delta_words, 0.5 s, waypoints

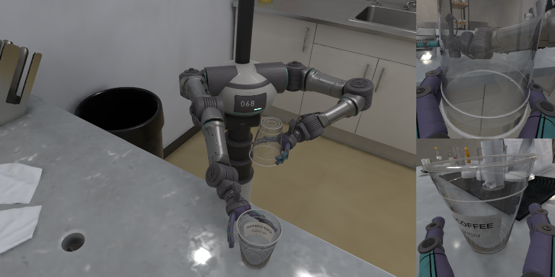R 95 597 455, 35 9 -93, -94 0 -35, 83, tips 0 -50 96, 8 49 97, -8 49 97. L 160 579 713, -81 4 -59, -59 0 81, 76, tips 0 44 96, 8 -42 97, -8 -44 97. Camera 653, 0 60 80, 100 0 0

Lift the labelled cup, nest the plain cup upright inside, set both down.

R right 4 near 9 tipnear 1 cw 2 close 2t500502500i500498500m500498500 L right 0 close 15t500496501i500503501m500504501
